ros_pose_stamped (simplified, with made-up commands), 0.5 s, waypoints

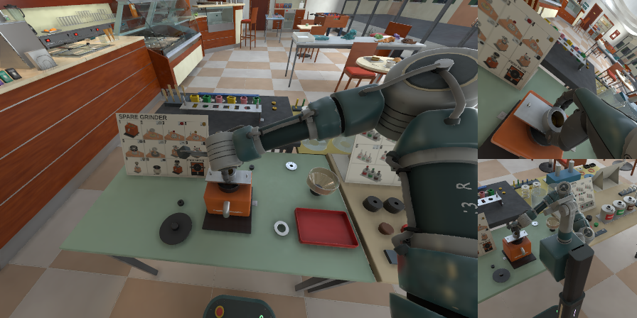R 480 79 205, -1 0 -100, 100 1 -1, 44, tips 16 19 124, 24 77 125, 6 78 125, -10 40 63, -21 39 57. Base. Head 6 46. Camera 134 7 636, 69 7 -72, 10 -99 0
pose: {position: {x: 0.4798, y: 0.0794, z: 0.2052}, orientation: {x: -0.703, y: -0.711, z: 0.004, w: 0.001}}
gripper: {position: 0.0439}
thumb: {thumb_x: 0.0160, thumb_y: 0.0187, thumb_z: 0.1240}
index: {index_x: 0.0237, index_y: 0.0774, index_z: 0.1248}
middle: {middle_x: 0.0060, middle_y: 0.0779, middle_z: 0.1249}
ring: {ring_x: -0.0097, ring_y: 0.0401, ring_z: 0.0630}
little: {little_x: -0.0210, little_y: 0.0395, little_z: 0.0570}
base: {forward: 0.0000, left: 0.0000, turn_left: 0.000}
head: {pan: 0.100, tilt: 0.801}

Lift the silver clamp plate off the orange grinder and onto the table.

pose: {position: {x: 0.4862, y: 0.0712, z: 0.2610}, orientation: {x: -0.703, y: -0.711, z: 0.003, w: 0.000}}
gripper: {position: 0.0289}
thumb: {thumb_x: 0.0168, thumb_y: 0.0463, thumb_z: 0.1171}
index: {index_x: 0.0225, index_y: 0.0626, index_z: 0.1230}
middle: {middle_x: 0.0060, middle_y: 0.0620, middle_z: 0.1211}
ring: {ring_x: -0.0097, ring_y: 0.0401, ring_z: 0.0583}
little: {little_x: -0.0206, little_y: 0.0395, little_z: 0.0537}
